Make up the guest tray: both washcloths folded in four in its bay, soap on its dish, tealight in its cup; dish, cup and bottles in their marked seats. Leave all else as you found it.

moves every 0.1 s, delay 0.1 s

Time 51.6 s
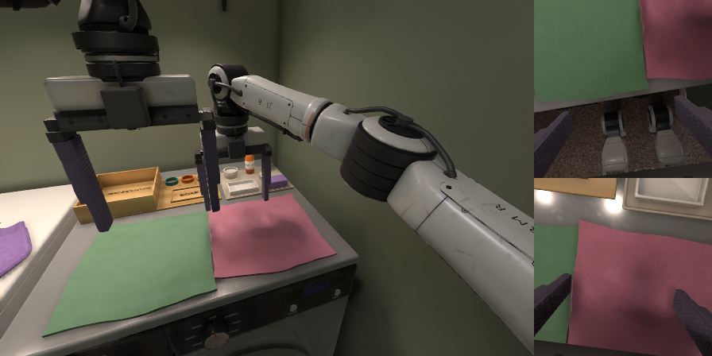C527 R481571361500600500595500531128e534522311 L463543311500600500595500531128e416488254 E482527

hold
E494509
E480529
E466548
E463552
E473537
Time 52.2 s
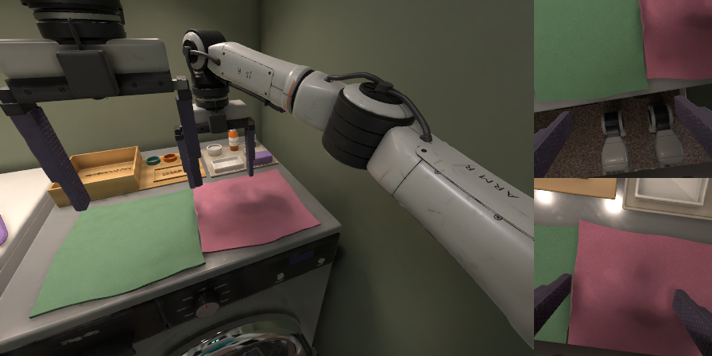C534 R469568360500600500592500539128e526519315 L456540309500600500592500539128e414485248 E477534

hold
hold
hold
hold
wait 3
R500497500e500497500 L500497500e500497500
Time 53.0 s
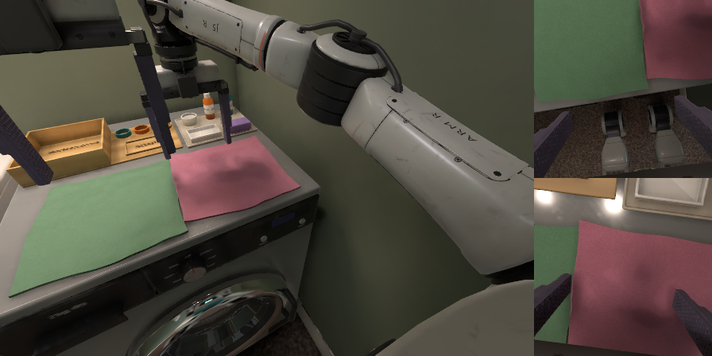C540 R459566359500600500589500545128e520516318 L450538307500600500589500546128e412483243 E473540

R500491500e500491500 L500491500e500491500
R500485500e500485500 L500485500e500485500
R500481500e500481500 L500481500e500481500
R500477500e499478499 L500477500e501479500
R500474500e498477498 L500474500e502478500
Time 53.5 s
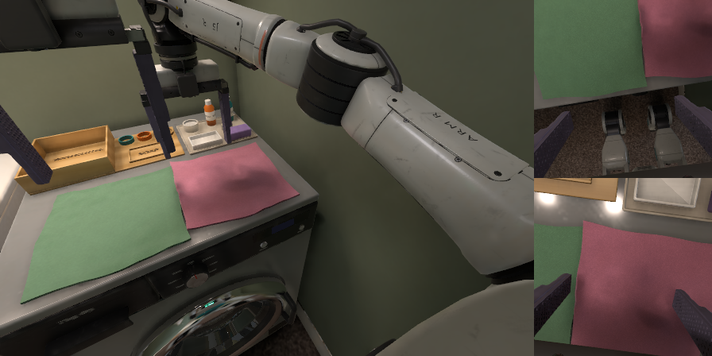C540 R460566359500600500589500545128e520517318 L450538307500600500589500546128e413484243 E473540

R500476500e499478499 L500476500e501479500
R500479500e500479500 L500480500e500480500
R500480500e500480500 L500481500e500480500
R500480500e500480500 L500480500e500480500
R500481500e500480500 L500480500e500480500
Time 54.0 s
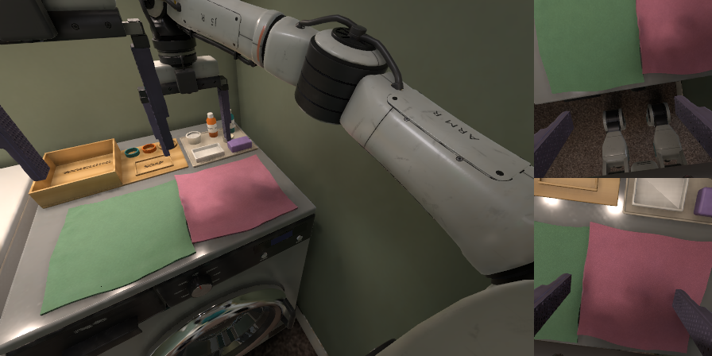C540 R459564359500600500589500545128e519516317 L450536307500600500589500546128e413484243 E473540

R500480500e500480500 L500480500e500480500
R500481500e500481501 L500481500e500480500
R500481500e500481500 L500481500e500480500
R500480500e500480500 L500480500e500481500
R500480500e500480500 L500480500e500481500
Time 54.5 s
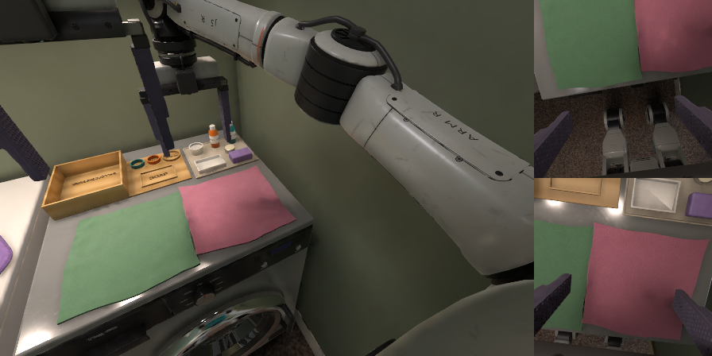C540 R459564359500600500589500545128e519515317 L450536307500600500589500546128e413483243 E473540

R500481500e500481500 L500481500e500481500
R500482501e500481501 L500482500e500481500
R500481500e500480500 L500481500e500480500
R500481500e501481500 L500481500e500480500
R500481500e501481501 L500481500e499481500
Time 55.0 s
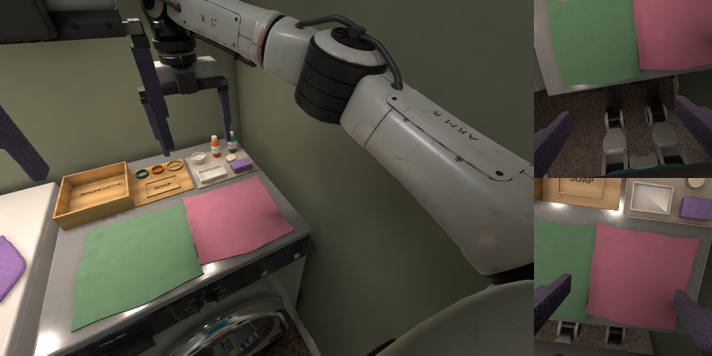C540 R459564359500600500589500545128e519516317 L450536307500600500589500546128e413484243 E473540

R501484500e502482502 L500484500e498481500
R500489500e503486502 L500489500e498484500
R500495500e501493501 L500494500e499491500
hold
hold
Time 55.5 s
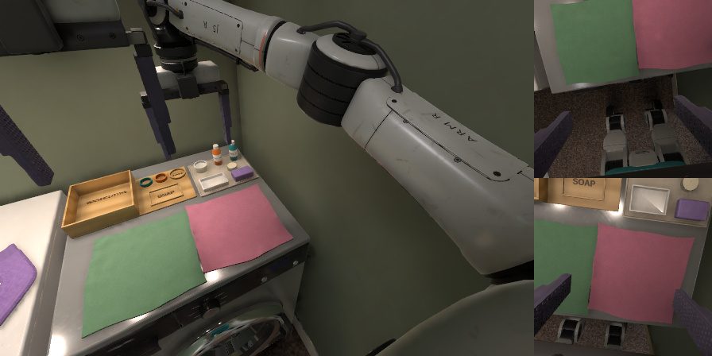C540 R460566359500600500589500545128e520517318 L450538307500600500589500546128e412483243 E473540

hold
hold
R486494511503502506460 L487517504504500503460
R473490523506505513460 L473535509508500507460
R467491525507507515460 L467541510509500507460
R465495523507507516460 L469540511509501506500
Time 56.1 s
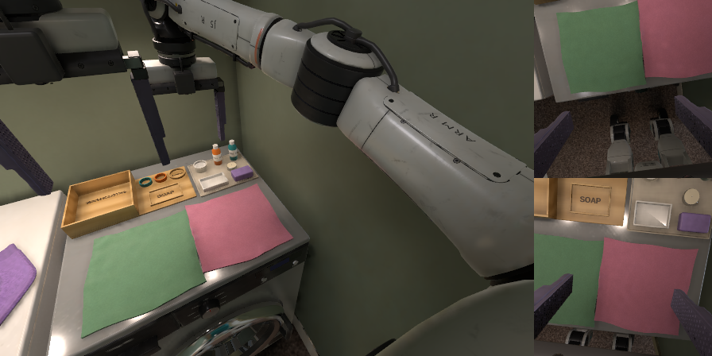C540 R454564364491600504590507542113e518516317 L444546309495600506589502546128e408485241 E473540

R465500522507507516460 L470540511509502506460e481509491
R465504520507506516460 L470540511510503506460e482509491
R463508517507506516460 L470539511510503505461e481512491
R463510516506507516465 L471539511510503504500e481515492
R462513514505507517500 L471540512510504503500e481517492
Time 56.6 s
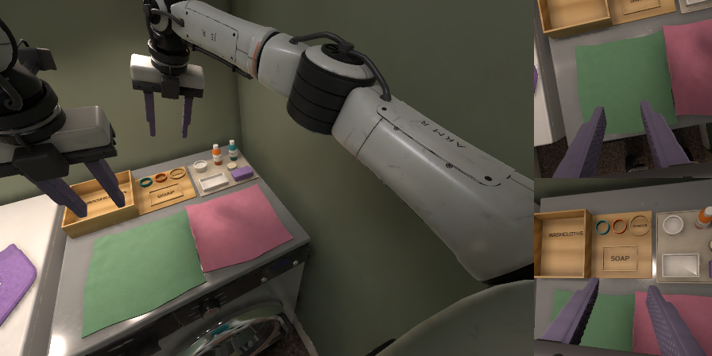C540 R435565375465592519590528533049e517520317 L427568315485596524590504543036e397491237 E473540

R462516512506507517500 L471540512509505503500
R462519510506507517500 L472539512509506502500
R461521509505506517500 L473539513510507502500
R461524508505506517500 L473540513510507501500e477535491
R461526506505507517500 L473540513510508501500e477540489
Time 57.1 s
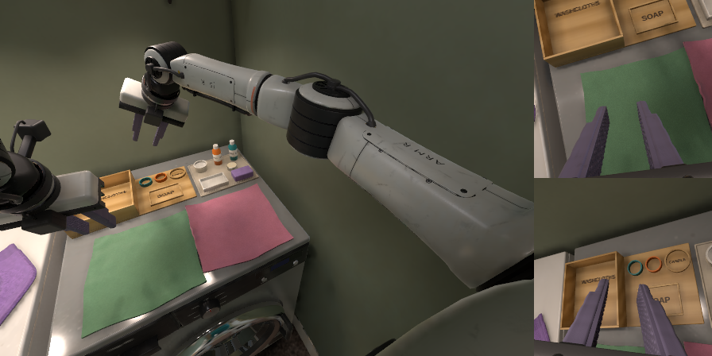C540 R415574381442575533582552526036e517531319 L412590322484589542594501534036e387502233 E473540

R461527505505507517500 L473539514510509500500e478544486
R463526503505506516500 L475536513510508500500e482540486
R477517502503504510500 L483522507506505500500
hold
R500500501
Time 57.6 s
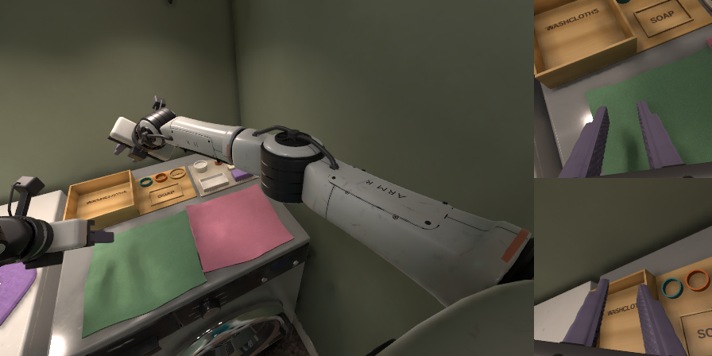C540 R397587383429555545568570522036e507544311 L400609327491582557598497520036e378522227 E473540

hold
L499500501
hold
hold
R499500499500500501500
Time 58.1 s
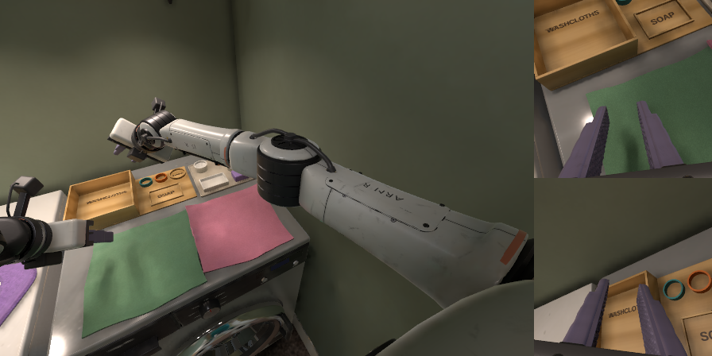C540 R396587384429554545568570522036e506544311 L399609328491581557598497520036e377522227 E473540

R494499494497500504500
R487497486491501510500
R478492477485502517500
R471486470479503524500
R467479465472504530500
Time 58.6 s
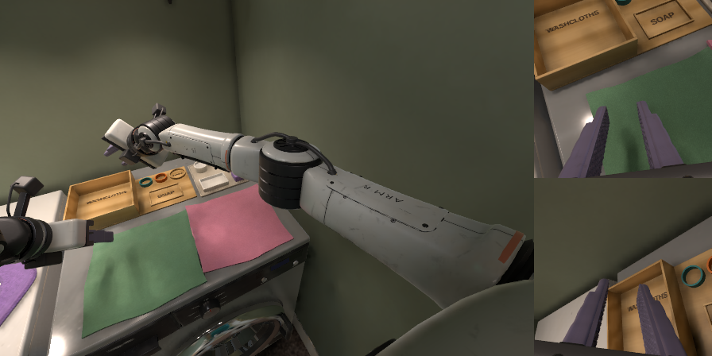C540 R391585378422549540557582511036e507546311 L399609328491581557598497520036e377522227 E473540

R468470464464506535500e503515498
R473460468457508540500e505517499
R483453478451510543500e506521498
R496450492445512546500e507525497
R511452508439513548500e509527495
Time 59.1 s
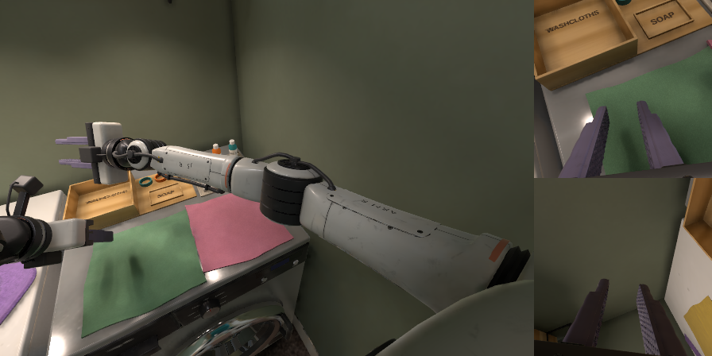C540 R376567361405512530492582443036e508555310 L399609328491581557598497520036e377522227 E473540

R527464524435515549500e510529494
R540480535432517549500e510530493
R550502542430518549500e510530491
R555524542430519548500e510529489
R557544535431521545500e509527488
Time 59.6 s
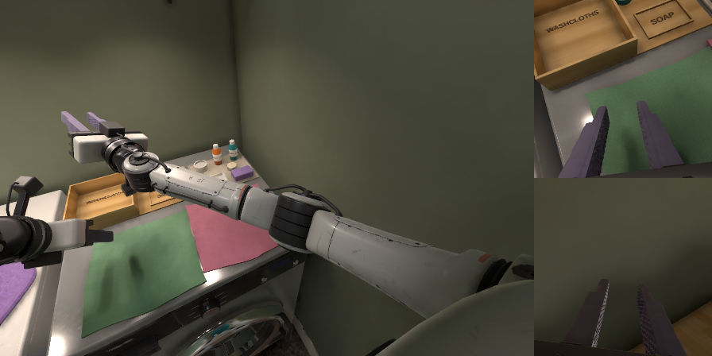C540 R391553375425488564450448431036e512569307 L399609328491581557598497520036e377522227 E473540

R555560523433521541500e510526487
R550568508437522538500e510524487
R544569494441522533500e509522487
R537564481445520528500e509519488
R531556472450518523500e508516489
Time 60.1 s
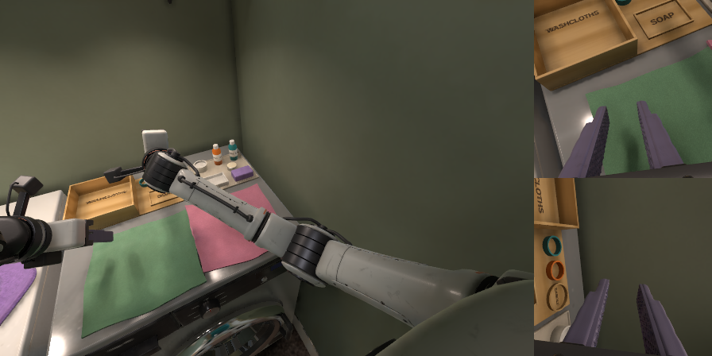C540 R419584383449535578510412547036e518583300 L399609328491581557598497520036e377522227 E473540

R525546468456517519500e507514490
R520536467462514515500e506512491
R516527470469511511500e505509492
R512518476476508507500e504506494
R508511483484505505500e503504497
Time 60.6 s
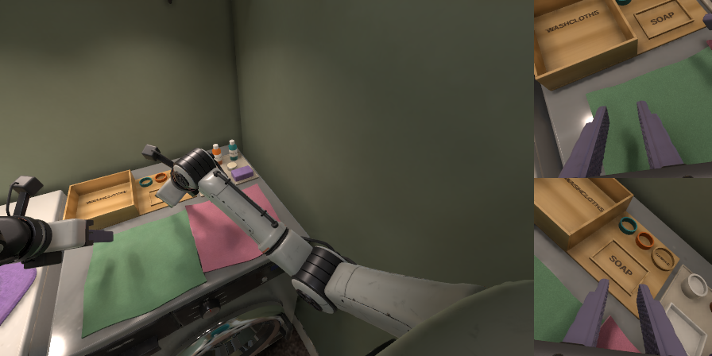C540 R431607366449570550551478583036e523591294 L399609328491581557598497520036e377522227 E473540

R505507490491503502500
R502502496
R500500499499500500500
hold
hold
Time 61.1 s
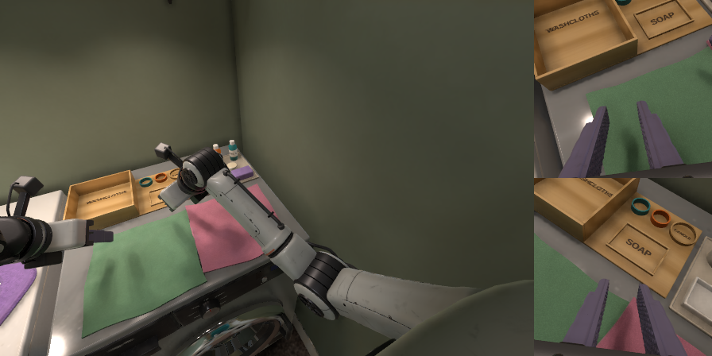C540 R434611361448575541556494583036e524592293 L399609328491581557598497520036e377522227 E473540

B503500501
B512500504
B519500507
L499502502500500500500 B517500506
hold
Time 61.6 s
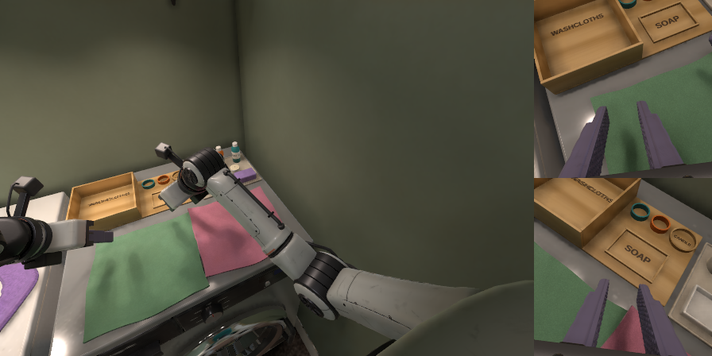C540 R434610361448575541556494583036e523592293 L399609328491581557598497520036e377522227 E473540

L501498498
hold
hold
hold
hold
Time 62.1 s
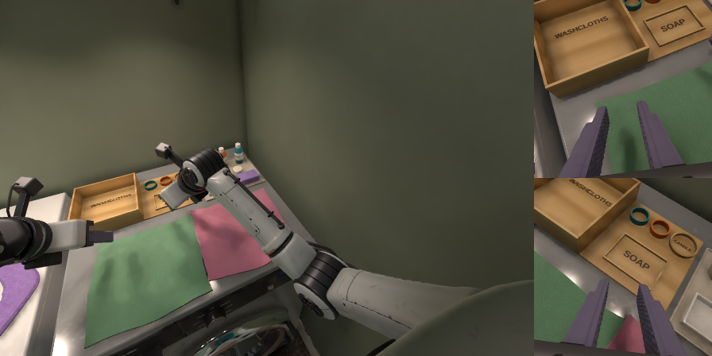C540 R434611361448575541556494583036e523592293 L399609328491581557598497520036e377522227 E473540

hold
R504504488497503499500 L497505501500500501500
R508508476494506497500 L493511502499501501500
R510509471493506496500 L492513502499501501500
R509508473493506497500 L493511501499501502500
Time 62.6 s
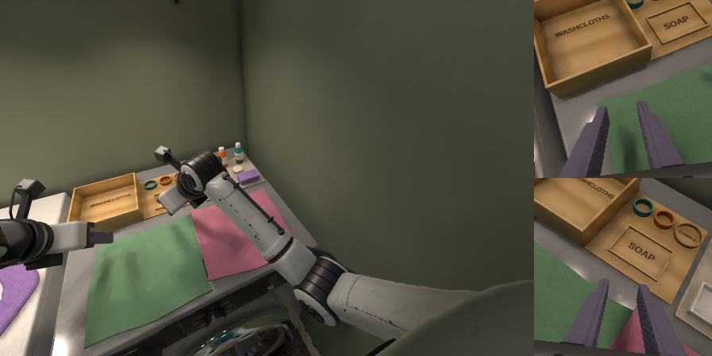C540 R436612356451578539559497580036e523594291 L398611328490582557598498519036e377523228 E473540

R506506483495504498500 L496507501
hold
hold
L500500500
R499502501 L500502501
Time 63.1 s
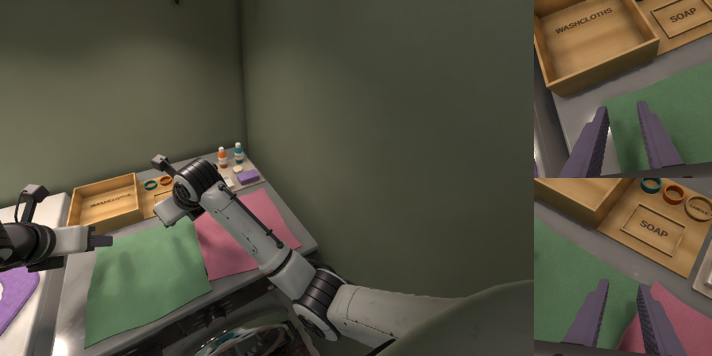C540 R438614349456582537564500577036e523596287 L396614329489582556598500519036e378524229 E473540

R496512506 L499512508500499500500
R491522511 L498521516500497500500
R490523511 L498522516
R491517508 L498517513
R492511504 L500512510
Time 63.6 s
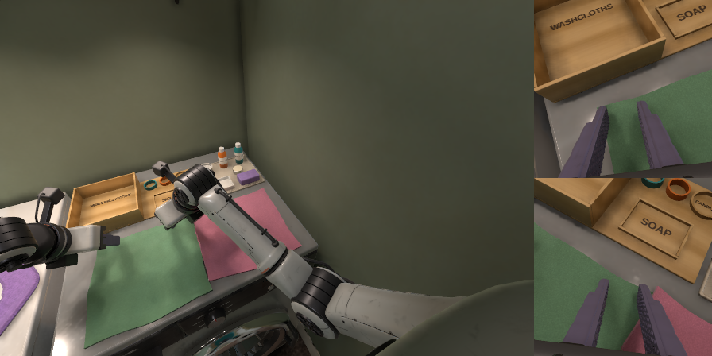C540 R435622352456582536564500577036e522595287 L395622334488582556598500521036e380529235 E473540

R491508502 L503509508
R490505499 L508506506
R490505496 L510506505
R493505496
L503505500
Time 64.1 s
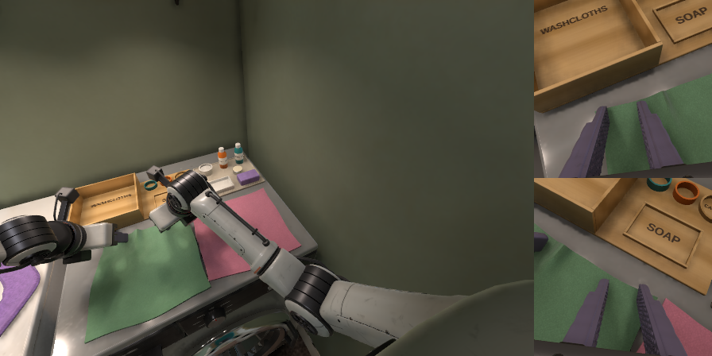C540 R430625353455581537564500577036e519593288 L397625339487581557598500521036e383532240 E473540

hold
hold
R500505500499499499490 L501506499499499499490
R500505500499499499490 L501506499499499499490
R500505500499500499490 L501505499499500500490
hold
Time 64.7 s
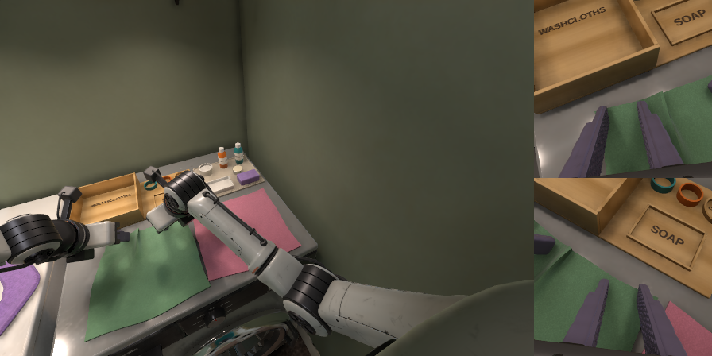C540 R429625353455581537563500577036e518593288 L398624339487581557598500522036e383532240 E473540

R501505500500500499490 L500506499499500500490
R501505500500500500490 L500506499499500499490
R501505500499500500490 L500505498499500499490
R501505500499500499492
R501505500499500499492 L500506499499500500490
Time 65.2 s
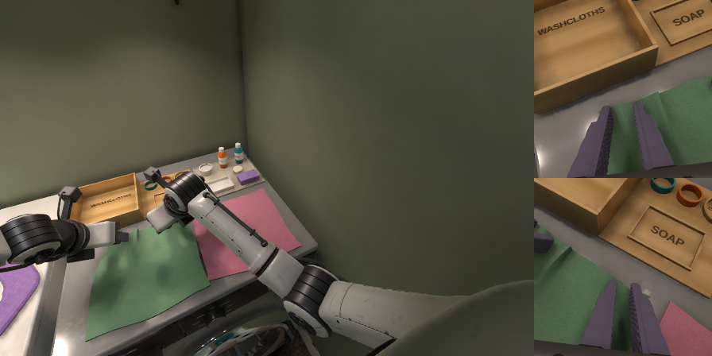C540 R429625353455581537563500577016e518593288 L398624339488581557598500522025e383532240 E473540

R501505500499500499495 L500506499499500500492
L500505499499500500492
L499506498499500500495
hold
hold
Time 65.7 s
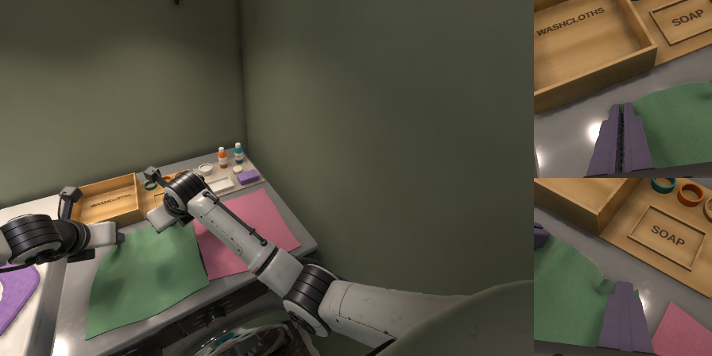C540 R429625353455581537563500577000e518593288 L398624339487581557598500522004e383532240 E473540

hold
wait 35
R500499500 L498499498
R498488499501500500500 L496488497500500500500
R495477499501500501500 L494478498502500500500
R494472498502500502500 L494472498502500501500
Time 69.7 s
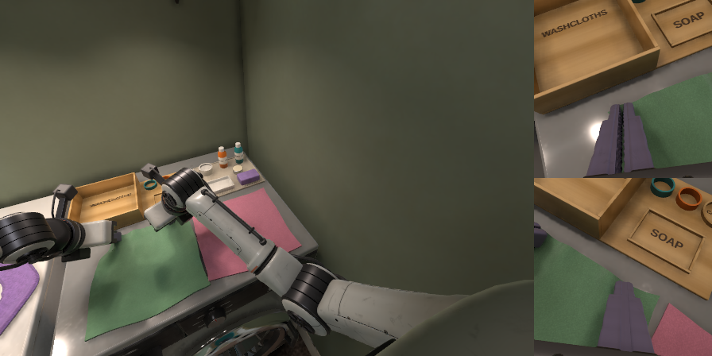C540 R429621352455581537563500577000e518592288 L397621338488581557598500522004e382531238 E473540

R496478498 L495479498501500501500e497487493
L498491499e499493497
Le500497499
L500500500
hold
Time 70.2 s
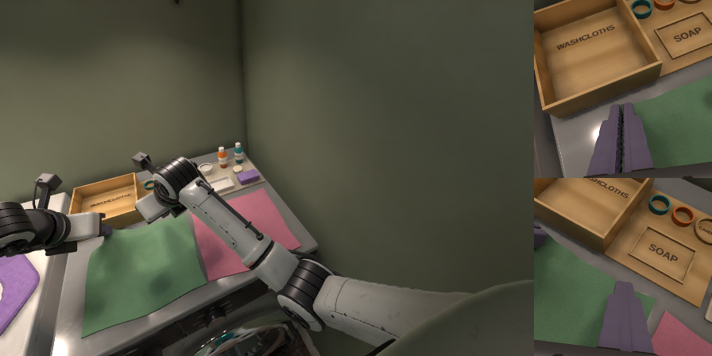C540 R427614352454580538563500577000e516590289 L396614337487580559598500522004e381526235 E473540

R500499500500500500538
hold
hold
hold
hold
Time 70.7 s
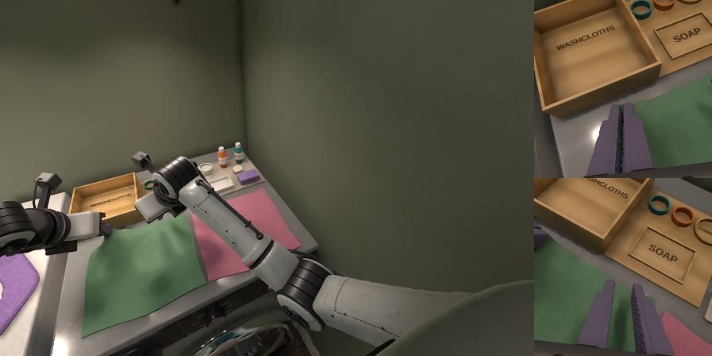C540 R427614352454580538563500577032e516590289 L396614338487580559598500522004e381526235 E473540

hold
R501502500
R505512504499499499500
R509523508498497498500
R506525509498497498500
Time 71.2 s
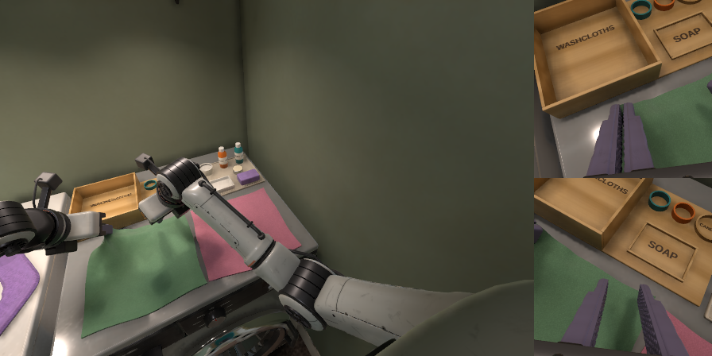C540 R428617353454581537562500578038e517591289 L396614338487580559598500522004e381526235 E473540

R499520507
R494513504
R491509501
R490506498
R490506495
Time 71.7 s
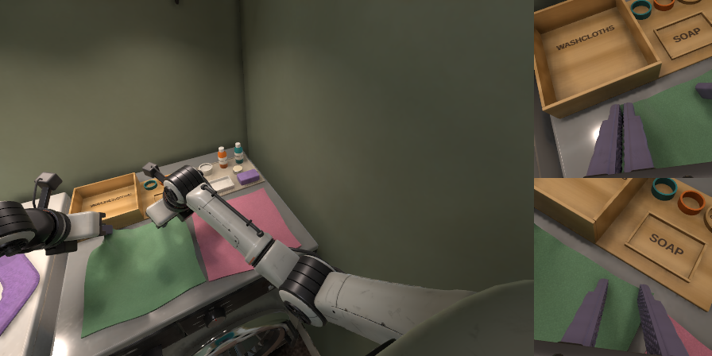C540 R426624356454581535561500579038e517590290 L396614338487580559598500522004e381526236 E473540

R493506496
hold
hold
R500506499499500499490
R500506498499500499490
R500506498499500499490
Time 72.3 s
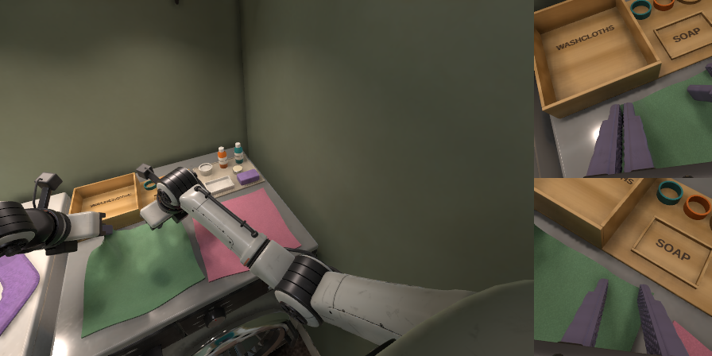C540 R424624355454581536561500579038e515589290 L396614338487580559598500522004e381526236 E473540

R501506499499500500490
R501506500499500499490
R502506500499500499490
R501506499499500499491
R502506499499500499491
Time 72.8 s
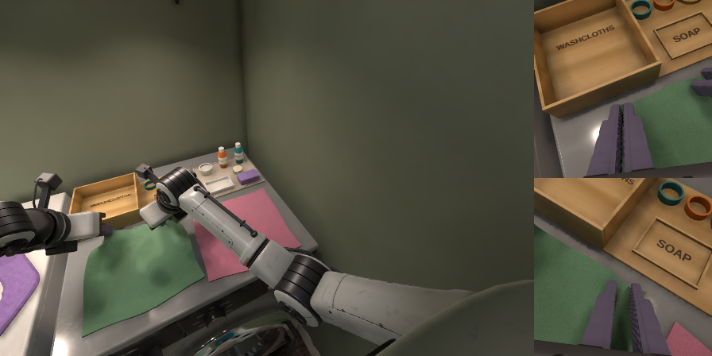C540 R424624355454581535561500579017e515589290 L396614338487580559598500522004e381526236 E473540

R502506499499500499495
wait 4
R501506499499500499490
hold
hold
R502505500
R502495500
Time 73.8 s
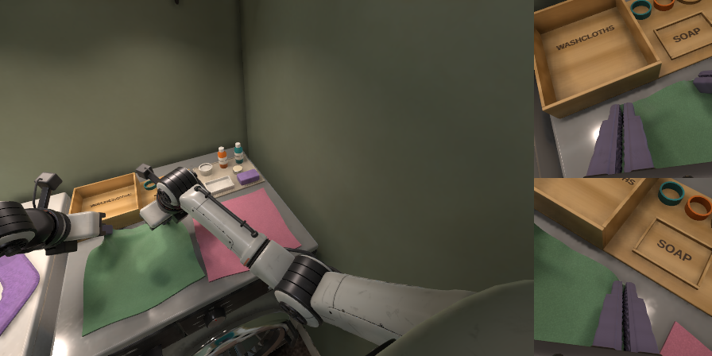C540 R424624355453581535560500580004e515589290 L396614338487580559598500522004e381526235 E473540

R502484500
R500474500
R500473499
R500483500
hold
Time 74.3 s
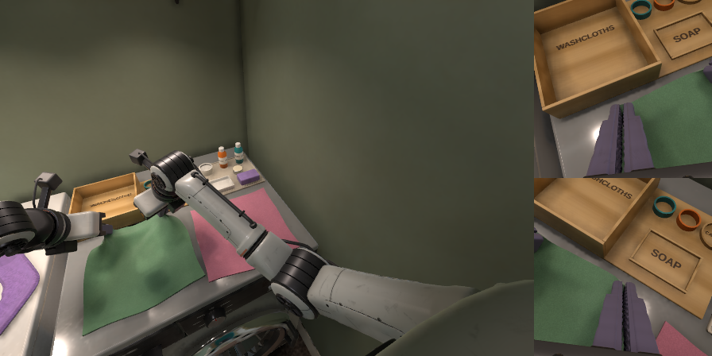C540 R424614354454582535561500580004e513587292 L396614338487580559598500522004e381526235 E473540

R500500500
hold
R500498499501500500500 L499498500501500500500
R497479497503500503500 L494480499503499501500
R494457494505500506500e504497507 L489458497506497501500
